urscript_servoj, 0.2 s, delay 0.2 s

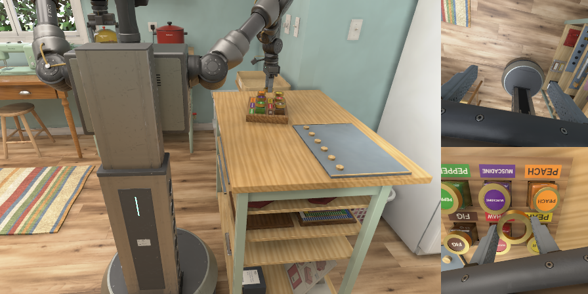R joints -34 139 -4 96 -38 35 -145, 470 -560 962, -1 0 -100, 100 4 -1, 50. L joints 145 16 -133 83 -77 54 142, 535 235 1181, 0 0 -100, 0 -100 0, 110. Torso joints 663. Base. Camera -893 -234 1390, 87 -5 -49, -6 -100 1
servoj([-0.5864, 2.4295, -0.0621, 1.6783, -0.6718, 0.6022, -2.5272]) # right
rq_move(139) # right
servoj([2.5310, 0.2717, -2.3244, 1.4421, -1.3481, 0.9481, 2.4838]) # left
rq_move(0) # left
set_torso([0.663])
set_base([0.000, 0.000, 0.0000])

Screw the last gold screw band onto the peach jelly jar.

servoj([-0.7431, 2.5395, -0.0257, 1.5442, -0.5372, 0.6738, -2.8826]) # right
rq_move(167) # right
servoj([2.5321, 0.2744, -2.3199, 1.4487, -1.3477, 0.9453, 2.4899]) # left
set_base([0.000, 0.000, 0.0004])
